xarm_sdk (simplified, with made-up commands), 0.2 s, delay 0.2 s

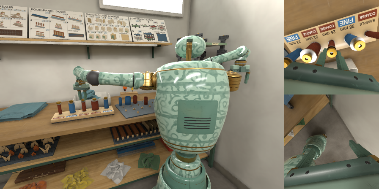R 319 -419 267, 0 0 -100, 0 -100 0, 110. L 263 755 138, 1 1 -100, 7 100 1, 30. Base. Camera -737 209 445, 96 7 -26, 7 -100 -1
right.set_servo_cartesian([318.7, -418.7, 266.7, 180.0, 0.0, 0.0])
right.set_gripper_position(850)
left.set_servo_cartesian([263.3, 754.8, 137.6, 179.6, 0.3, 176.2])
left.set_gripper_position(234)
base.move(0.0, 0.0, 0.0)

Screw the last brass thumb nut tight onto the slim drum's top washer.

right.set_servo_cartesian([318.6, -418.6, 266.8, 180.0, 0.0, 0.0])
left.set_servo_cartesian([262.7, 755.1, 138.1, 179.8, -0.1, 120.4])
left.set_gripper_position(172)
